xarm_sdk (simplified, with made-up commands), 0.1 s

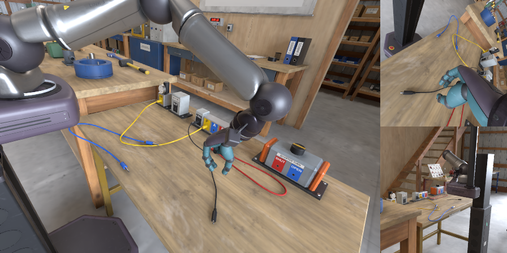R 391 -385 118, 10 -16 -98, -12 98 -17, 22, tips 15 28 124, 23 65 125, 6 65 125, -10 40 66, -21 39 60. Base. Camera 53 -588 460, 62 61 -49, 73 -68 9
arm.set_servo_cartesian([391.0, -385.1, 117.7, -170.1, 4.4, -172.0])
arm.set_gripper_position(196)
arm.move_thumb(15.0, 28.1, 124.2)
arm.move_index(23.4, 65.1, 125.2)
arm.move_middle(6.4, 65.5, 125.1)
arm.move_ring(-10.0, 39.7, 66.3)
arm.move_little(-21.2, 39.2, 59.7)
base.move(0.0, 0.0, 0.0)

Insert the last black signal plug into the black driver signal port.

arm.set_servo_cartesian([372.3, -413.5, 97.4, -176.3, -2.5, -155.3])
arm.set_gripper_position(195)
arm.move_thumb(15.4, 27.7, 124.1)
arm.move_index(23.6, 65.6, 125.3)
arm.move_middle(6.4, 66.0, 125.2)
arm.move_ring(-10.1, 39.8, 66.3)
arm.move_little(-20.9, 39.1, 59.7)
